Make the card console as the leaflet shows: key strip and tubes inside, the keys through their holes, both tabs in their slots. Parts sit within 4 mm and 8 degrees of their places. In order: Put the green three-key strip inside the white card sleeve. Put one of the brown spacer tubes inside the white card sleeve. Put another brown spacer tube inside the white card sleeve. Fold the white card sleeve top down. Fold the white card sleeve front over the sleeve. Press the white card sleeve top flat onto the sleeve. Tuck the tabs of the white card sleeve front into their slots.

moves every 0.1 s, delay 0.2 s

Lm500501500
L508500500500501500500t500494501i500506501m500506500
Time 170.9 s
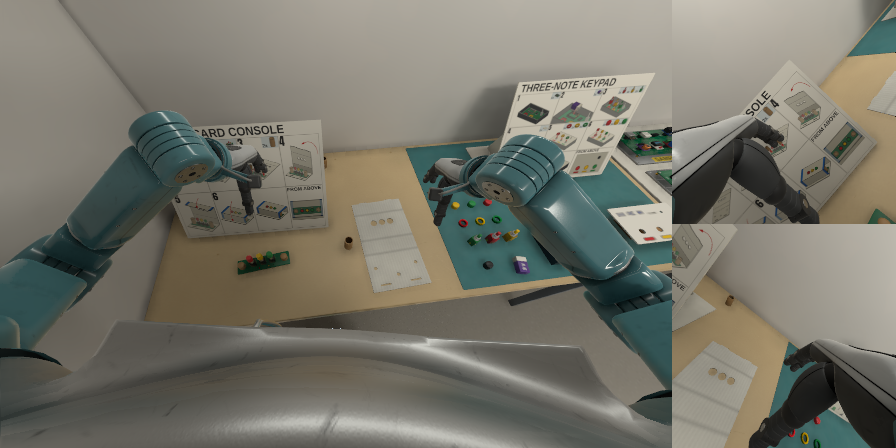C559 R557601327500600500505500600096t515488623i521606624m504606625e611582263 L457596330500600500495500400096t515512623i521394624m504394625e398581276

L520500501500504500500t500489501i500511501m500512500
L534500502500506500500t500489501i500512501m500512500
L545500502500508500500t500487500i500512500m500512500
L551500502500509500500t500488500i500511500m500512500
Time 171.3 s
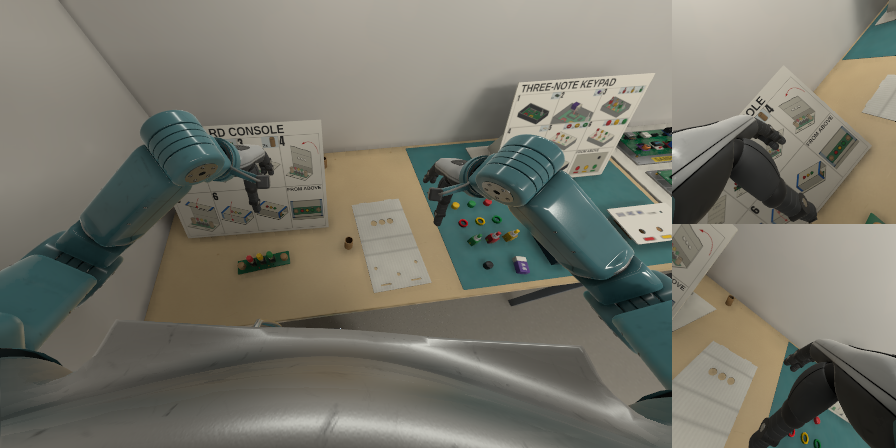C559 R557601327500600500505500600096t515488623i521606624m504606625e611582264 L463596330500600500492500400086t515504624i521404626m504403625e401582278

L553500502500510500500t500488500i500511500m500512500
L552503502500510500500t500488500i500511500m500512500
L550509502500510500500t500489500i500511500m500512500
L544520502500508499500t500490500i500507500m500505500
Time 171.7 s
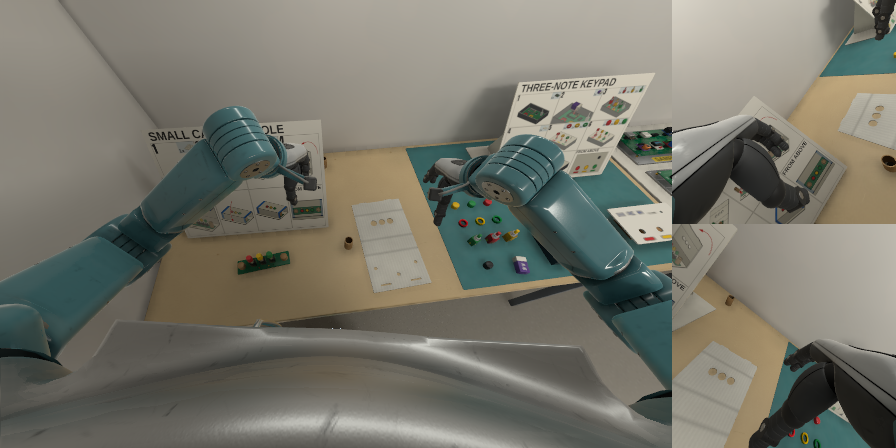C559 R557601327500600500505500600096t515488623i521606624m504606625e611582264 L484596331500600500479500402057t515489624i521418626m504418625e416584287

L537532501500507499500t500498500i500506500m500505500
L531541501500506499500t500498500m500504500e513511493
L529544501501505499500m500501500e512511492
L530542501501505500500t500494499i500504499m500502499
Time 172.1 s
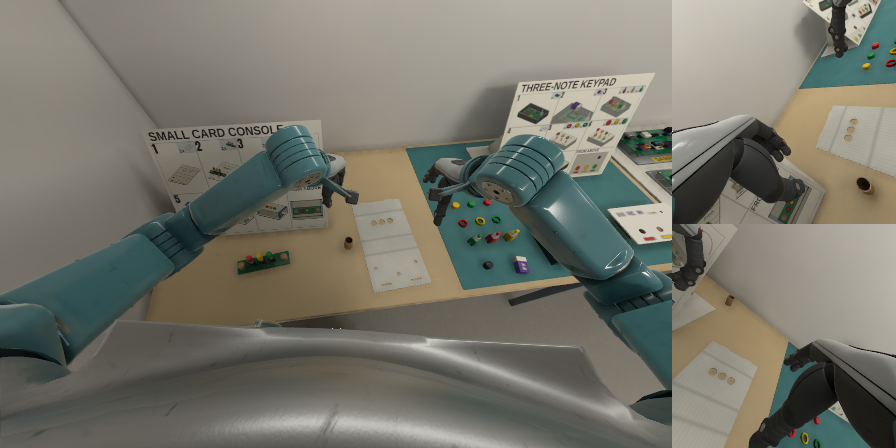C559 R557601327500600500505500600096t515488623i521606624m504606625e611582264 L501606332500600499468499405038t515480625i521428626m504427625e429586289

L534539501500506500500t500499500i500501500m500501500
L533531501500506499500t500496499i500503499m500503499
L528520501500506499500t500501500i500498500m500500501
L518510501
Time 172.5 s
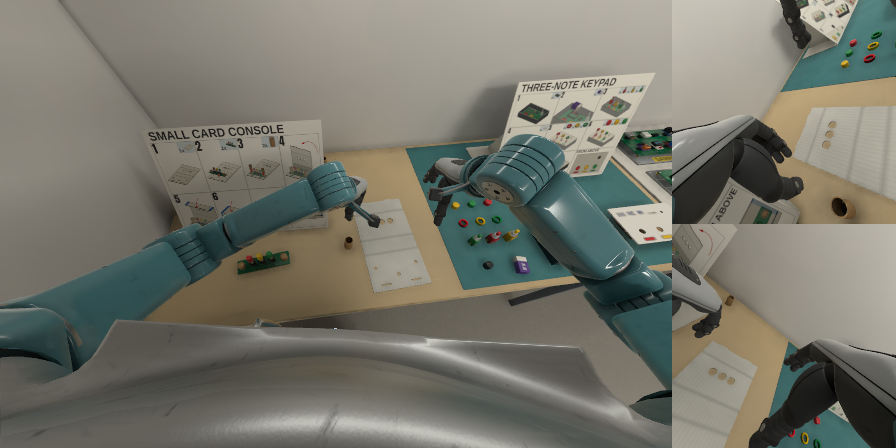C559 R557601327500600500505500600096t515488623i521606624m504606625e611582264 L515622333499600499460499408032t515477624i521431625m504429625e437590287

Lt500501500m500499500
L501501500
hold
hold
